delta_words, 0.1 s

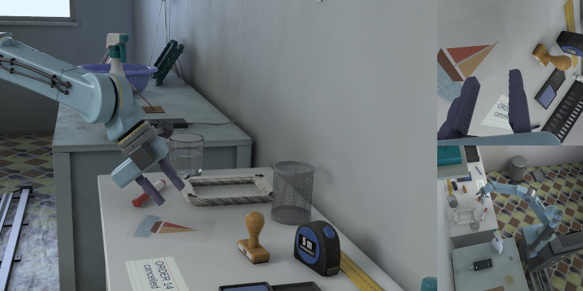R -65 323 907, 64 76 -8, 76 -65 -10, 36. Base. Camera 1207, 1 26 96, 100 -3 0

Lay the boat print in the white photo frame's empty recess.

R right 3 down 21 away 2
